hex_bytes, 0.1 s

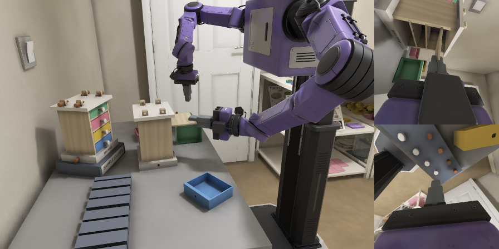R -5 310 1125, 6 98 16, -94 0 35, 0. L 9 298 803, -93 0 38, 0 -100 0, 4. Base. Camera 428, -1 36 93, 100 3 0

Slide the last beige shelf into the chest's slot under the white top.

800800800800800800FFA87180A89D800800800FFF800800800
